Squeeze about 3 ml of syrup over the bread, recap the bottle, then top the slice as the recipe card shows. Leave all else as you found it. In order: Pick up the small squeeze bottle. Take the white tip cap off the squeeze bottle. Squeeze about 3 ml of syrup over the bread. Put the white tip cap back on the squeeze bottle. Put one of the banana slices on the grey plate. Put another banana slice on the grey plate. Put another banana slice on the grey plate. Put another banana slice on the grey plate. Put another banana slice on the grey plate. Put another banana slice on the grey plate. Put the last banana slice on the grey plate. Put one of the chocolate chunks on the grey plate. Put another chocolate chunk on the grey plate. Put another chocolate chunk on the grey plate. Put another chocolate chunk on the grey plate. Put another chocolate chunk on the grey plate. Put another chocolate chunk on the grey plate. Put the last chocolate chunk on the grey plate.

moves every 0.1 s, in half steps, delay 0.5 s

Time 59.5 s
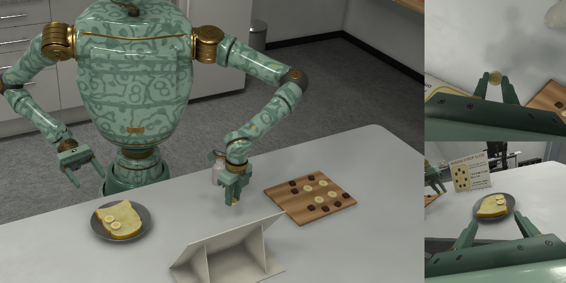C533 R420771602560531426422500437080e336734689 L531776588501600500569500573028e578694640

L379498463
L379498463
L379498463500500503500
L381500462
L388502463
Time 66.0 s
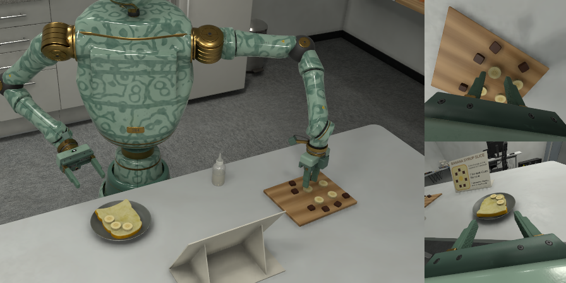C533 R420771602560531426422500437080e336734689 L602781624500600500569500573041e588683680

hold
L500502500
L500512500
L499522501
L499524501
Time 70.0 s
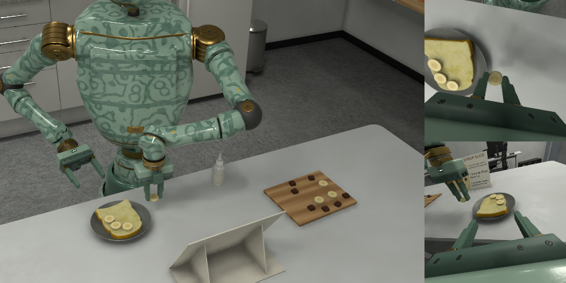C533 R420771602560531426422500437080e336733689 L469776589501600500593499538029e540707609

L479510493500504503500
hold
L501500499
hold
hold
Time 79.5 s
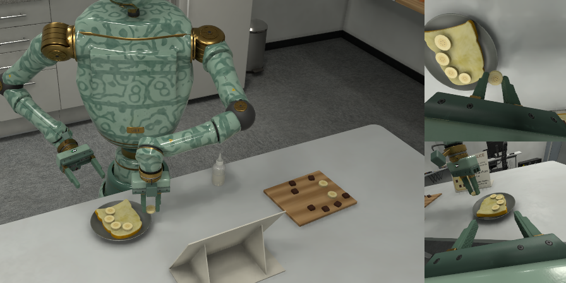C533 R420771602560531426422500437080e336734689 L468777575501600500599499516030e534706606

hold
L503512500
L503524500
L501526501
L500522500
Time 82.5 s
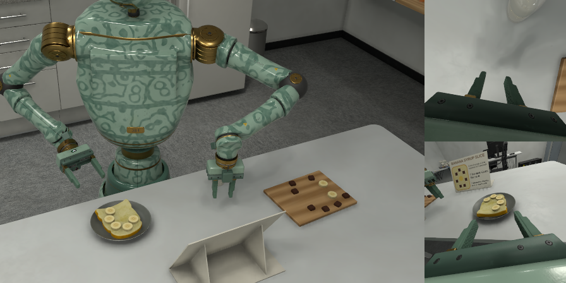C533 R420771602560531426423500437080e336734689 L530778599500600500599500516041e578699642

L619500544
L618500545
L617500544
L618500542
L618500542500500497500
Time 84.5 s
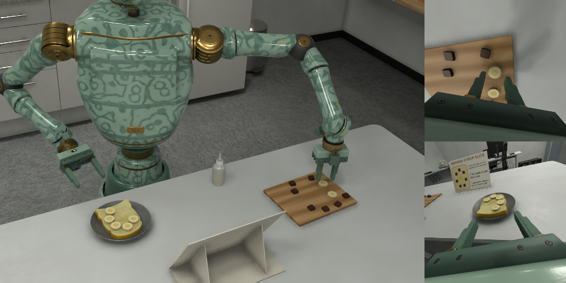C533 R420771602560531426422500437080e336734689 L616781632500600500599500516041e588682681

hold
L499510501
L500522503
L500528503
L499524501
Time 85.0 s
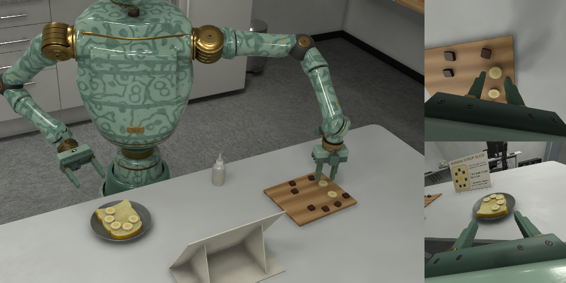C533 R420771602560531426422500437080e336734689 L616781632500600500599500516041e588682681

L499516501
L500508500500500500489
hold
L500500500
L500500500500500500497
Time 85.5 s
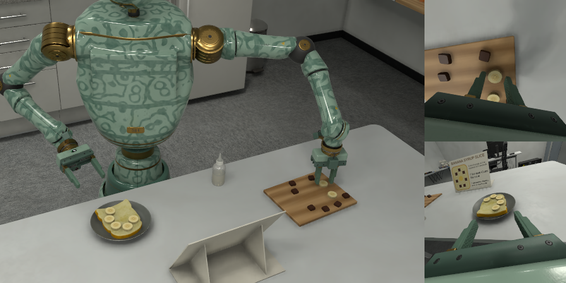C533 R420771602560531426422500437080e336734689 L616786632500600500599500516041e588683679

hold
hold
L500496500
L500480500
L493462499500502500500
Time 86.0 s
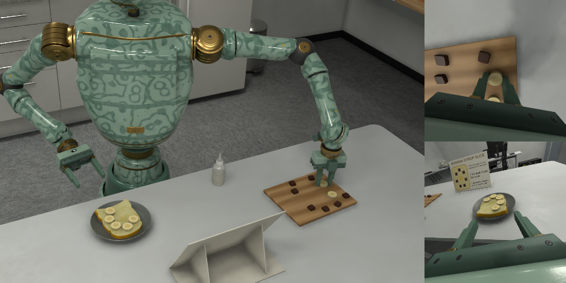C533 R420771602560531426422500437080e336734689 L616787632500600500599500516028e588684678

L463450492500508500500
L429448481500512500500e498478537
L402464474500514500500e498488525
L386486470500514500500e500500506
L381498468501512501500
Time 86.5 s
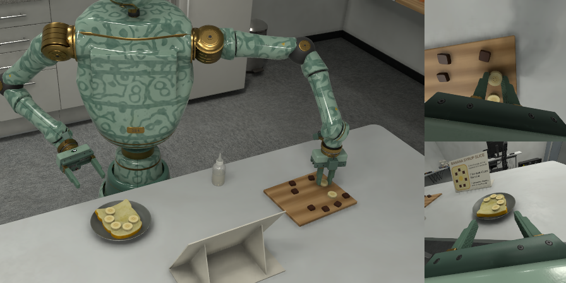C533 R420771602560531426422500437080e336734689 L616785632500600500599500516028e588684679

L378502468501512501500
L378500468500512503500
L381498471499512501500
L379500469500514500500
L381500468501512501500
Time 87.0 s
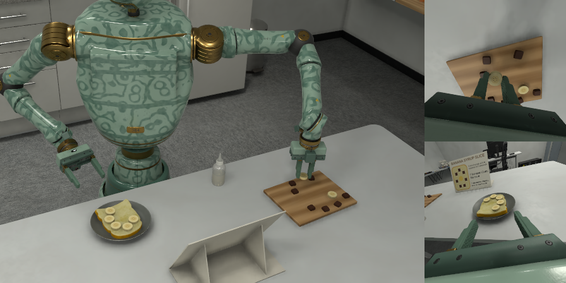C533 R420771602560531426422500437080e336733689 L593776626501600500600499504028e587679685

L382500469501512501500
L381498471499512501500
L379498469499512501500e479540413
L379498469501512501500e469538400
L381498468501514501500
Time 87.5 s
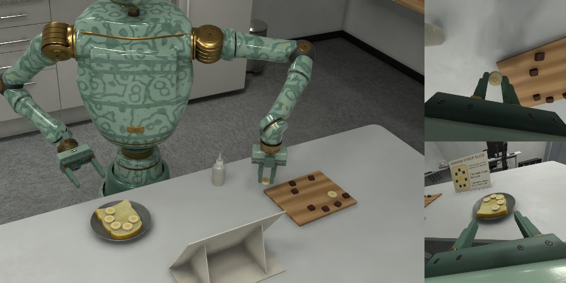C533 R420771602560531426422500437080e336734689 L560776617501600500600499492028e588685675

L379500469500514500500
L382500469500512500500
L381498471501512501500
L382498469499512501500
L381498468499512501500
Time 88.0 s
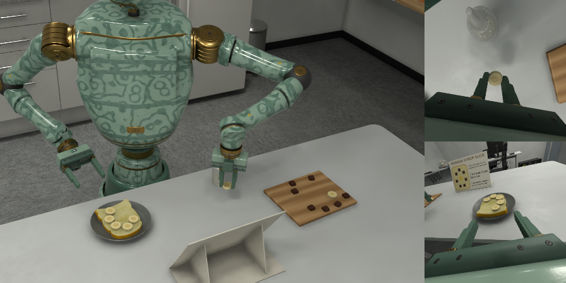C533 R420771602560531426422500437080e336734689 L528776608500600500598500481028e583696652

L381498471500512500500
L381498471500514500500
L382498469499514501500
L382500469500512503500
L384500470500510503500
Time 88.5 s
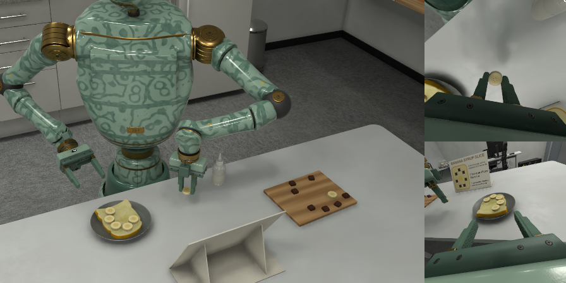C533 R420771602560531426422500437080e336734689 L495776599501600500595499469028e564706625

L391502472499510501500
L418506479499510501500
L452510487499508501500
L479508493
hold
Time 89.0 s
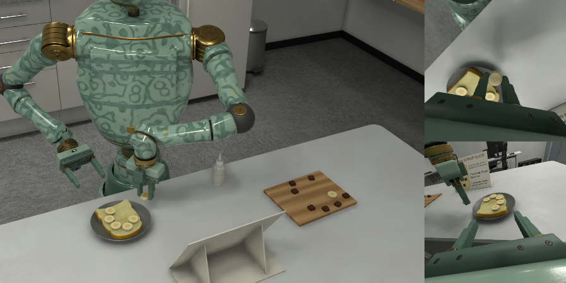C533 R420771602560531426422500437080e336734689 L463777591501600501591500459028e534709607

hold
hold
hold
hold
L503500500
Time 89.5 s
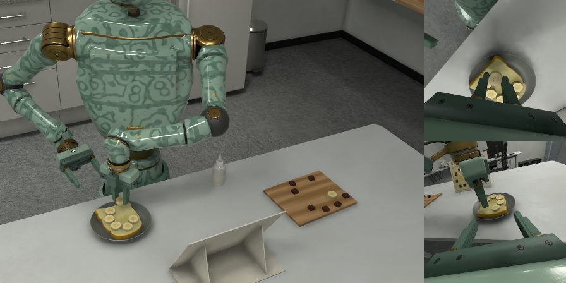C533 R420771602560531426422500437080e336734689 L447778586501600500588499453028e515711603

hold
hold
L500498500
hold
L500500500
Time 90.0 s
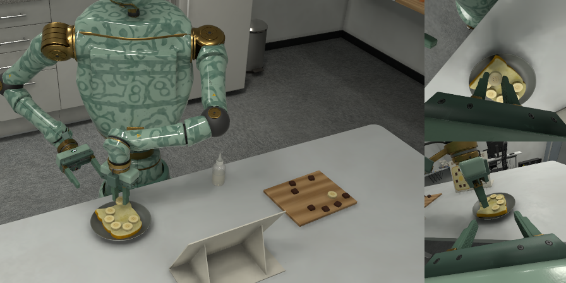C533 R420771602560531426422500437080e336734689 L447778586500600500588500453028e515711604

L500512500
L499522499
L499524499
L500522500
L499516501
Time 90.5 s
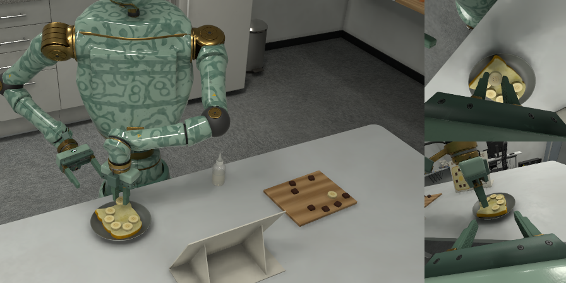C533 R420771602560531426422500437080e336734689 L447778586500600500588500453028e516711604

L499508501500500500507
hold
hold
hold
L503496500
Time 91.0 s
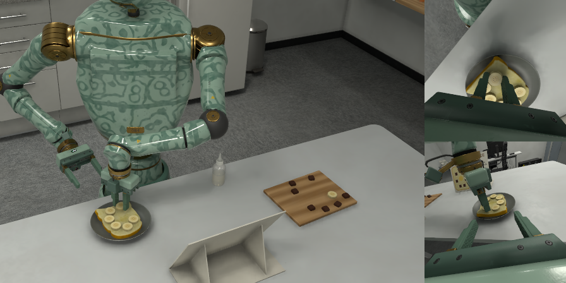C533 R420771602560531426422500437080e336734689 L447784586500600500588500453028e515714605

L507480501
L518464504
L558468512
L602482518500502500506
L625492521
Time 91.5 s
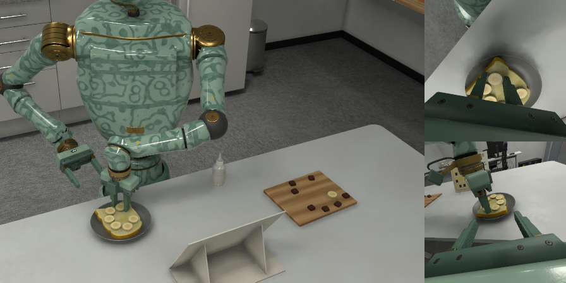C533 R420771602560531426422500437080e336734689 L447784586500600500588500453035e514715605

L630498524
L630502524
L632502525
L632502525
L630502524
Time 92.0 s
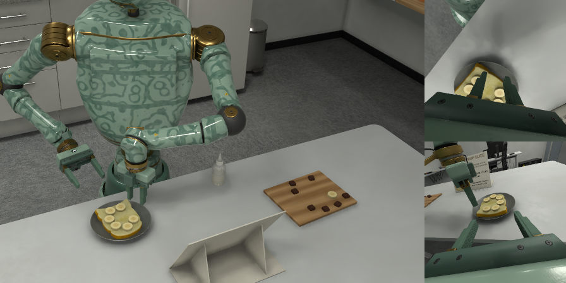C533 R420771602560531426423500437080e336734689 L463778589500600499588500452041e528710605

L629500522
L632500522
L630500524
L630500524499498499500
L629500522
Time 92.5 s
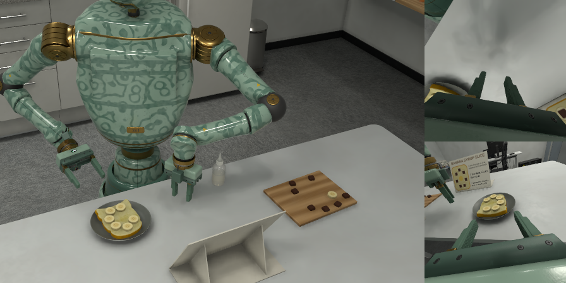C533 R420771602560531426423500437080e336734689 L498778595500600500588500452041e559707621

L629500522
L629502522
L628500521
L629500522
L629500522
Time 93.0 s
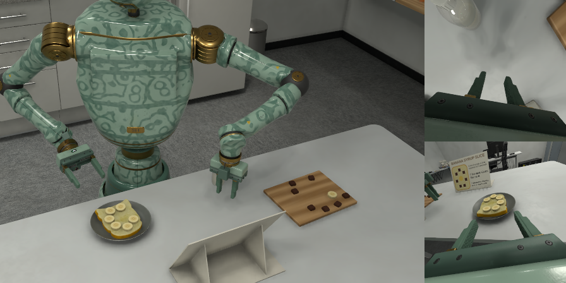C533 R420771602560531426423500437080e336734689 L534778601500600500588500453041e580698646

L629500522
L629500522
L628500524
L628500524
L628500521
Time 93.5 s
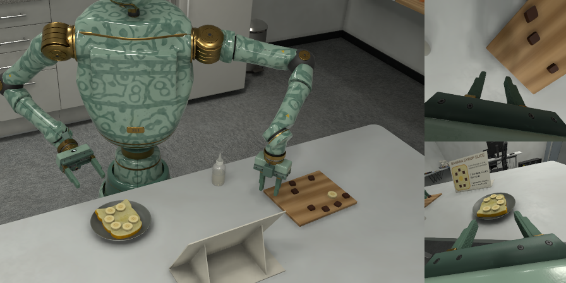C533 R420771602560531426423500437080e336734689 L572778608500600500588500453041e587688669

L619504521
L588510516
L555516509500502497500
L524512504
hold
